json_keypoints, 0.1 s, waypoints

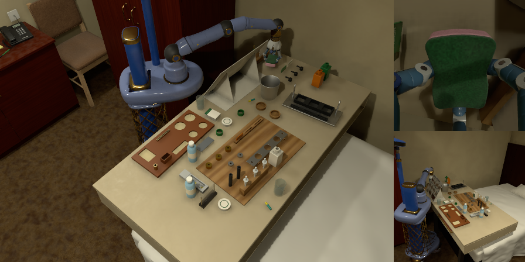R 700 120 931, 0 1 -100, -55 84 1, 56, tips 0 -35 147, 32 19 148, -31 18 147. Base. Camera 72 -1705 2332, 4 67 -74, 99 -11 -5
{"arm": {"points": [699.8, 118.0, 1050.8, 720.6, 87.9, 930.4, 679.1, 151.2, 931.2], "thumb": [0.0, -34.6, 147.2], "index": [31.7, 18.9, 147.8], "middle": [-31.3, 18.0, 147.4]}, "base": [0.0, 0.0, 0.000]}

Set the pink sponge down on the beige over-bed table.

{"arm": {"points": [701.2, 114.0, 1045.1, 718.2, 90.2, 924.9, 685.2, 140.6, 925.3], "thumb": [0.0, -29.4, 145.6], "index": [25.8, 15.3, 146.2], "middle": [-26.5, 15.7, 146.3]}, "base": [0.4, -0.4, 0.000]}
